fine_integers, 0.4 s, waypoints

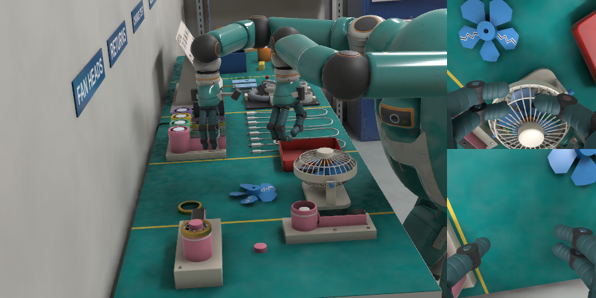R 506 -289 115, -1 0 -100, 50 87 0, 70, tips 0 -44 144, 12 43 145, -12 43 145. L 368 -119 139, 0 2 -100, -85 -52 -1, 24, tips 0 21 129, 12 -20 131, -12 -20 131. Base. Camera 1017 1204 661, -32 -88 -34, -93 36 -6
50648,-28851,11477,-8059,-30302,-42,6966,0,-4362,14361,1152,4321,14489,-1152,4306,14537,36807,-11872,13852,-27261,15317,118,2363,0,2101,12949,1151,-1989,13063,-1151,-1954,13051,0,0,0

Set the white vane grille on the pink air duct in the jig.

50796,-29792,11477,-8064,-30297,24,6910,0,-4329,14398,1152,4311,14497,-1152,4297,14545,36695,-15612,13658,-27135,15639,-3,2334,0,2093,12950,1151,-1946,13095,-1152,-1942,13059,2,0,0
